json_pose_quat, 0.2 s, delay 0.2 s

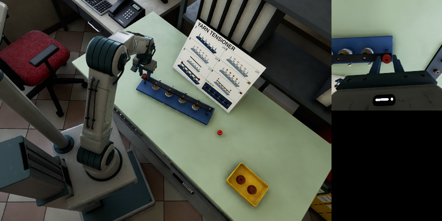R 399 340 94, -1 0 -100, -64 77 0, 33. Base. Camera 145 -299 1040, 25 38 -89, 90 -42 7
{"arm": {"position": [0.399, 0.340, 0.094], "rotation": [0.003, 0.339, -0.941, -0.001], "gripper": 0.033}, "base": [0.000, 0.000, 0.000]}

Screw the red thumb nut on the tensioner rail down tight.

{"arm": {"position": [0.398, 0.341, 0.093], "rotation": [0.002, 0.718, -0.696, 0.001]}}
